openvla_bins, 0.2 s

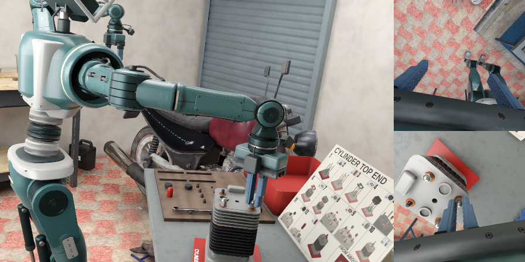R 131 158 964, -11 96 26, 78 25 -57, 12. L -359 -298 1807, -11 96 26, 56 28 -78, 110. Base. Camera 592, 12 -96 -26

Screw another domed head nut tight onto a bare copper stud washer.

128 128 129 122 171 139 0 128 128 128 128 128 128 255 128 128 128
